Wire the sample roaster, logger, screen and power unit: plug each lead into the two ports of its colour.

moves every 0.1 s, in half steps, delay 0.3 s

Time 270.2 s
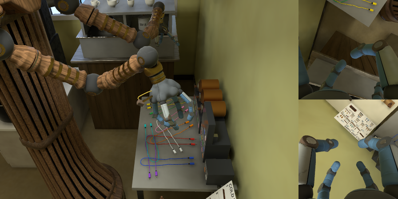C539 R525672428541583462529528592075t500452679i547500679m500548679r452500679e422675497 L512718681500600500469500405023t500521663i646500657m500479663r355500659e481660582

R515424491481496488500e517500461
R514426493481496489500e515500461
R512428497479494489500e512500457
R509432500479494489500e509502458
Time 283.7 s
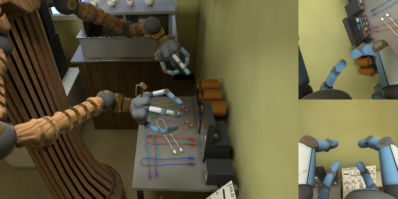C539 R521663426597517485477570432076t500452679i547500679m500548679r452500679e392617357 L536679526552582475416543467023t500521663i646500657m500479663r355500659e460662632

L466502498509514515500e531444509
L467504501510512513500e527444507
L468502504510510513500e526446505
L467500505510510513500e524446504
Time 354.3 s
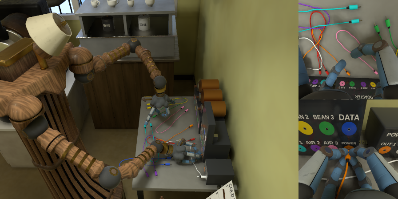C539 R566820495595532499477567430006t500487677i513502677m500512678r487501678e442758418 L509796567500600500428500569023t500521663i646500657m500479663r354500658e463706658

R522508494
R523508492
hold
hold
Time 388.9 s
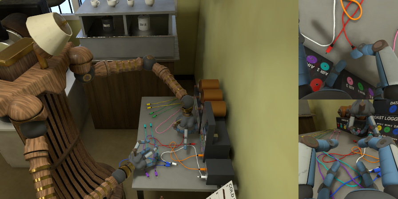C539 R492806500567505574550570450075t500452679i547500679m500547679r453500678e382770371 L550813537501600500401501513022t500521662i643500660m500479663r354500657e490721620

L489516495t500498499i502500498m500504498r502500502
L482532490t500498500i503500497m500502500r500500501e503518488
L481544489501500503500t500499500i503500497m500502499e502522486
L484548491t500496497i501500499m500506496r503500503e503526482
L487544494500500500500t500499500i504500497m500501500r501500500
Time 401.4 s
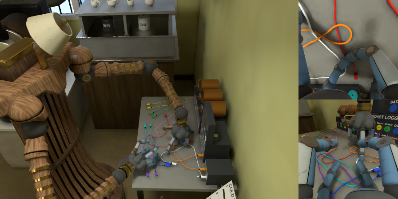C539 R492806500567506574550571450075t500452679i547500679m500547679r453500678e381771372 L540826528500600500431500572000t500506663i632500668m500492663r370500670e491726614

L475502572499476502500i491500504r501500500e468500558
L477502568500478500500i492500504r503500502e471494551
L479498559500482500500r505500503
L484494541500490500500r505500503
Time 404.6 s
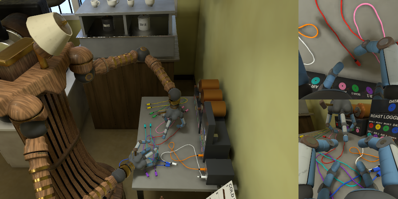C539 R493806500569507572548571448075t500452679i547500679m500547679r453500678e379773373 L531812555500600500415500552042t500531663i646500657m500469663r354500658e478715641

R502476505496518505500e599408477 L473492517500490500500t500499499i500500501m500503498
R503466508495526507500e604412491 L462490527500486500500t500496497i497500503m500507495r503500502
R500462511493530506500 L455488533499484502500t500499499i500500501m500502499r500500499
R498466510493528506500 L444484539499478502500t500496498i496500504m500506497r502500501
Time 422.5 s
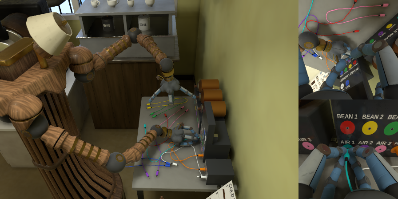C539 R567820530595531500478567429008t500481678i514499679m501509679r486500678e444768447 L528760560514599499509499600022t500521663i646500657m500479663r354500658e467684651

R506504496t501513493i482498489m501484490r514499492
R509504495t501524485i467498475m501467475r531499478
R511504496t501535473i452498456m501452454r547499459
R513504495t501538470i450498451m501449449r549499454
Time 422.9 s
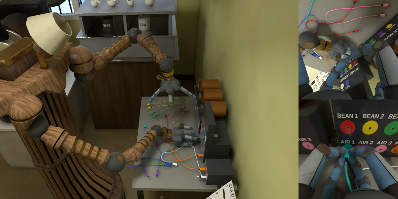C539 R567820530595531500478567429008t500481678i513499678m501509679r486500678e444768447 L528760560514599499509499600022t500521663i646500657m500479663r354500658e467684650

R512504497t501538470
R517504496t501537471
R522506494t501536471
R524506495t500535473i451500453m499449447r549499452
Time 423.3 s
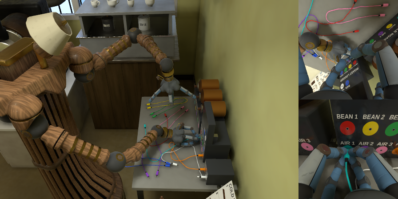C539 R568820530595531500478567429006t500483677i512500677m501508678r488501677e445768448 L528760560514599499509499600022t500521663i646500657m500479663r354500658e467684650

R521506496
R522506494
hold
hold
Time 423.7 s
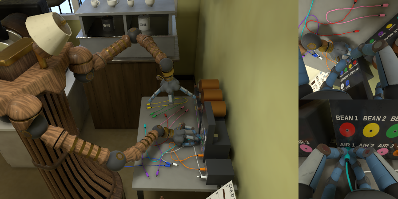C539 R570820530595531500478567429006t500484676i512501677m500509679r488502677e445767449 L528760560514599499509499600022t500521663i646500657m500479663r354500658e467684650

R511504494
R501502494
R497502497
R494502498
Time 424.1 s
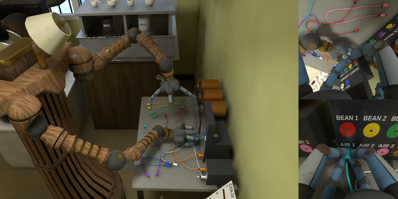C539 R570820530595530500478568429005t500484676i511504676m500509679r488502677e445767449 L528760560514599499509499600022t500521663i646500657m500479663r354500658e467684650

hold
hold
L496498498
hold
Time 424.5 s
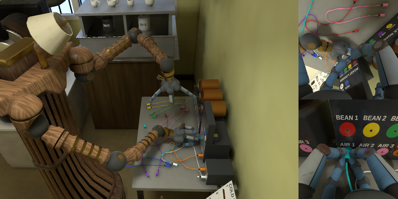C539 R570820530595531500478567429006t500483676i511504677m499509679r488502677e445768448 L529760560514599499509499600022t500521663i646500657m500479663r354500658e467684651

Rt500527481i461497467m501457463r540499466
R497502497t500510495i485499491m500483490r516500491
R500502496t500499500i500501500m500501500r499500500
Rt500499500i501500500
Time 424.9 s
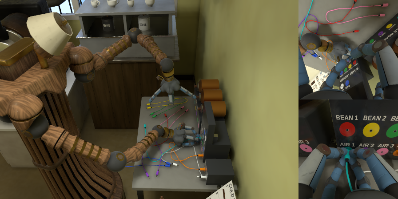C539 R570820530595531500478567429006t500483676i511503677m499509679r488501677e445768448 L529760560514599499509499600022t500521663i646500657m500479663r354500658e467684651

R502502496t500498499i501500499m500501499r499500499
Rt500498500i501500499m501501499r499500499
Rt500494500i507499499m501506499r493500499
R494500498t500484502i514498501m501517500r483499500
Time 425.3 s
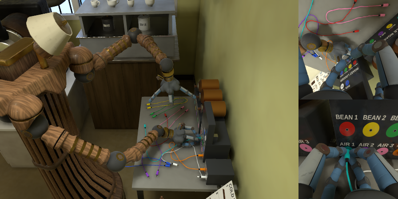C539 R570821530595531500478567429011t500481676i514504678m498512680r485501678e445768448 L528760560514599499509499600022t500521663i646500657m500479663r354500658e467684650

R490498498t500475503i520497502m501523500r479499501
R480496500t500468503i522498502m501525501r474500502
R470498500t500465501i525498501m500528500r470501501
R456496501t500472499i517499500m499527500r472502500
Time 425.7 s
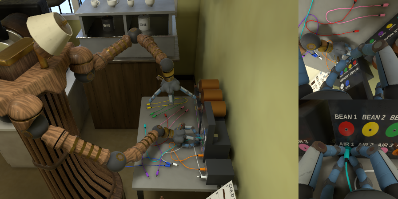C539 R569820529595532500477567430027t500473676i522502677m499520678r478499676e445768448 L529760560514599499509499600022t500521663i646500657m500479663r354500658e467684650

R442490503t500497500i509499500m498524500r477503500
R428470501t500512502m497519501r481505501
R420452494499502497500t500516502m496513501
R433442464499504497500t500511501m498502501r502502502
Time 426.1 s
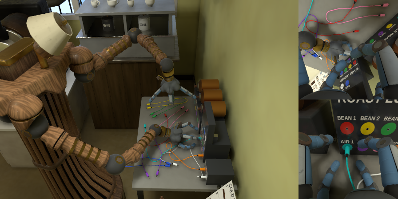C539 R563818530595532500477567430091t500434677i547500678m503545677r452497677e444768444 L529760560514599499509499600022t500521663i646500657m500479663r354500658e467684651

R448444434499506497500t500505500m500491501r511499502
R463454410499506497500m501489501r513499501
R469464400499506497500m501491501r510499500
R474466395500508496500m501495500
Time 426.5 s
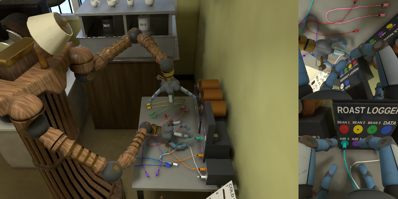C539 R549808525595531498477567430088t500451679i548500678m499559678r440501679e441770433 L529760560514599499509499600022t500521663i646500657m500479663r354500658e467684651

R473466397500508496500 L496500498
R473466397499508497500 L492504488500504500500
R474464395499508497500 L486510472500510500500
R474466395500510496500 L479520447500520500500
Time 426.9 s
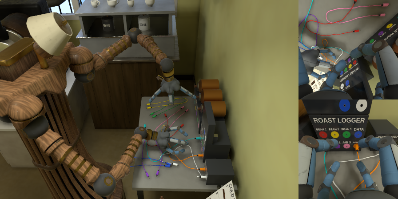C539 R543800504596529494475568431077t500452679i548500678m500549679r452500679e434769415 L529760560514599499509499600022t500521663i646500657m500479663r354500658e467684651

R474466395500510496500 L472528425501530503500e542518457
R474466395498510495500 L466534411501538503500e549520447
R474466395498508495500 L463536408501546503500e551530443
R473466397499508497500 L463538408501552503500e549534443
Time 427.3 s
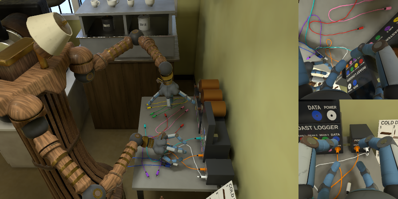C539 R537792481596526489473568432076t500452679i548500678m500548679r452500679e424766398 L526764552513599498520500598022t500521663i646500657m500479663r354500658e470686648

R472466399499508497500 L463536408501556503500e548530434
R472468399500510496500 L463536408501558503500e547532427
R475466398500510496500 L463536408503560503500e546530424
R475466398499508497500 L463536408503564503500e545532417
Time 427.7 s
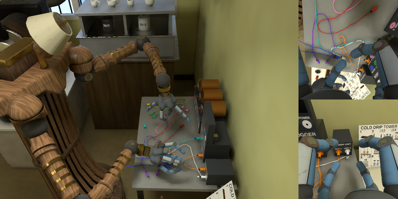C539 R532785458596524483471568433076t500452679i548500678m500548679r452500679e413761383 L518772532509599495554499584022t500521663i646500657m500479663r354500658e480691636

R475466398499506497500 L463538408503564503500e541532415
R475468398500506496500 L463538408502564501500e536530411
R474466399500506496500 L463536408502562501500
R474466404499506497500 L463536408504560500500
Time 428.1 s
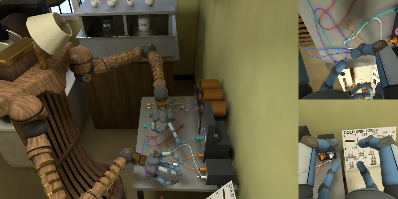C539 R527778436595521477469569434076t500452679i548500678m500548679r452500679e399756371 L511781511503600495587500550022t500521663i646500657m500479663r354500658e490697620

R477468412 L465536409503560499500e524530395
R482478436500502500500 L465538409503556499500e518526399
R489484460501502498500 L465538411503552499500e512526396
R494492484 L464542412503548499500e506528400
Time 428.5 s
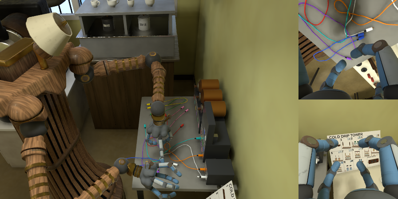C539 R522771414595519473468569435076t500452679i548500678m500548679r452500679e384748360 L503789491500600497600500505022t500521663i646500657m500479663r354500658e497703599

L468546418501540498500e501528402
L472554429499530497500
L477562447498522499500
L487552470
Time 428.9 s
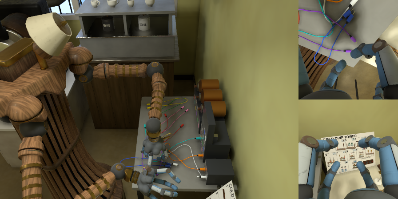C539 R520769406594518473468570436076t500452679i548500678m500548679r452500679e376744357 L496799471499600500594501466022t500521663i646500657m500479663r354500658e500708576

L495536491498502499500
R498498504 L499518502
hold
hold
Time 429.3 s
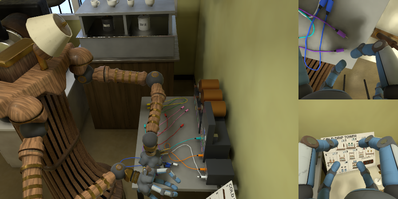C539 R520769406594518473468570436076t500452679i548500678m500548679r452500679e376744356 L492811460499600500589501454022t500521663i646500657m500479663r354500658e499716562

hold
R499498502
L498498504
R500498504 L499498506
hold
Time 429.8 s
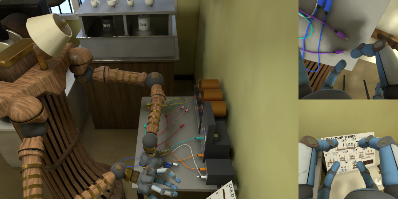C539 R520769406594518473468570436076t500452679i548500678m500548679r452500679e376744356 L492812460500600500589500454022t500521663i646500657m500479663r354500658e499718562

L500498504
hold
hold
L504506506500502500500e499500497
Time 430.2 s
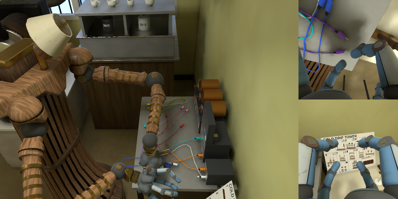C539 R520769406594518473468570436076t500452679i548500678m500548679r452500679e376744356 L492812461500600500589500454022t500521663i646500657m500479663r354500658e499718562

L510514511500504500500
L520528515500512500500
L524542519500518500500
L521546516501516498500
L512544512499510497500
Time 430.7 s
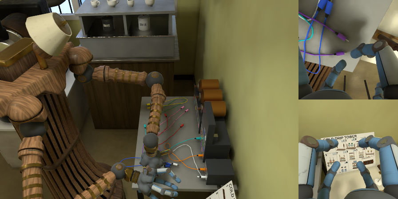C539 R520768406594518472468570436076t500452679i548500678m500548679r452500679e376744357 L494814462500600500588500452022t500521663i646500657m500479663r354500658e499718563

L504534506498506499500e498516495
L502524505e498514495
L499518502e498512490
L499514502e498510495
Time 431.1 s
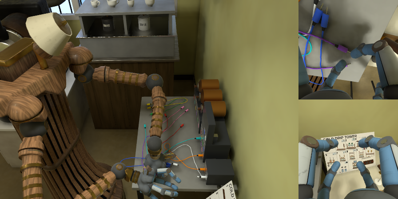C539 R520769406594518473468570436076t500452679i548500678m500548679r452500679e376744357 L498824464500600500582500443022t500521663i646500657m500479663r354500658e499723565

L499508502e498510495
L498506504
hold
R498498504
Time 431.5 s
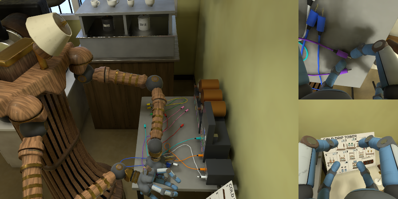C539 R520769406594518473468570436076t500452679i548500678m500548679r452500679e376744357 L499828465500600500581500442022t500521663i646500657m500479663r354500658e498725564

hold
hold
Lt500495500m500505500
hold
Lt500495500m500505500
